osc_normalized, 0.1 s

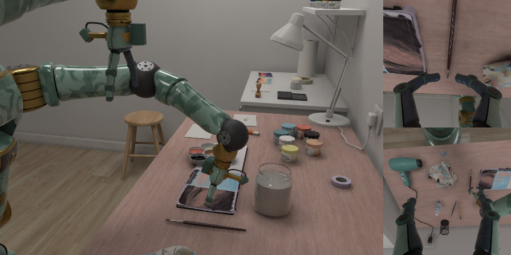R 357 35 362, 0 0 -100, 0 100 0, 83, tips 0 -50 96, 0 49 97. L 468 197 65, -29 -1 -96, 3 -100 0, 17, tips 0 15 84, 0 -13 84. Camera 585 -458 491, -21 91 -35, 97 23 0

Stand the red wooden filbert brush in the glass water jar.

[0.002, -0.003, 0.000, 0.000, 0.000, 0.000, -1.00, 0.000, 0.000, 0.000, 0.000, 0.000, 0.000, 0.012, -0.010, -0.077, 0.001, 0.020, 0.011, 0.53, 0.000, 0.000, 0.000, 0.000, 0.000, 0.000]
